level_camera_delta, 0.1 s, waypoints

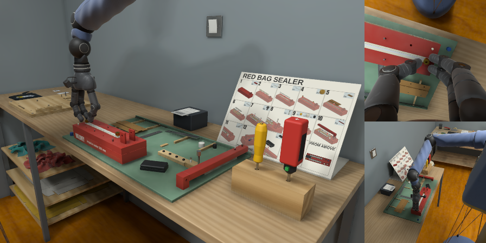R -378 308 1038, 0 100 -1, -84 0 54, 14, tips 0 -19 177, 15 18 178, -15 18 178. Camera 406, 0 30 95, 100 0 0

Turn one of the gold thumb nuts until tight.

R501500500501431501499t500500500i500500500m500501500
